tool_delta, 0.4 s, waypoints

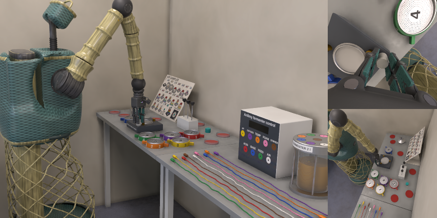R -146 695 2619, 1 100 0, -70 1 -72, 28. Base. Camera 780, 0 23 97, 100 -2 0

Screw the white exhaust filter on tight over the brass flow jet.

R497500501500500596491 B500500500
